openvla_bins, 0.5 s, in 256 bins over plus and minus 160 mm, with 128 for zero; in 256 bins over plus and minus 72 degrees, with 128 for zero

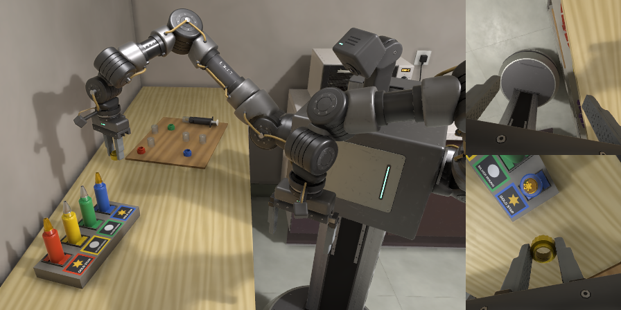R -354 -5 1103, -1 87 50, -83 -28 48, 31. L 140 173 771, -1 87 49, -87 -25 43, 110. Base. Camera 742, 1 -87 -49

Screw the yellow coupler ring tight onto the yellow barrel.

94 162 47 129 82 102 0 128 128 128 128 128 128 255 128 128 128
